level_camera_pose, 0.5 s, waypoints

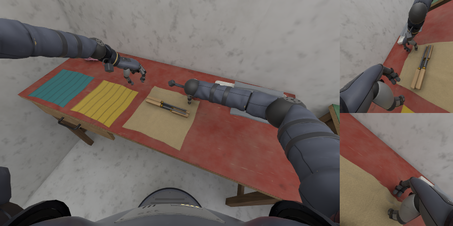R 122 589 520, 1 100 2, 38 -3 93, 38, tips 15 20 124, 23 74 125, 7 74 125, -10 40 66, -21 39 60. L -164 460 527, 6 100 3, -90 7 -44, 36, tips 15 -21 124, 24 -72 126, 7 -72 125, -10 -40 66, -21 -39 60. Base. Head 0 54. Camera 1407, 0 81 58, 100 0 0
R530647380501600502538497593038t500500500i500500500m500500500r500500500l500500500 L459615382506600503410507456036t500500500i500500500m500500500r500500500l500500500 B500500500 E500500

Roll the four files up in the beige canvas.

R530620362500600501479499598038i500501500 Lt500499500l499499499 E499500
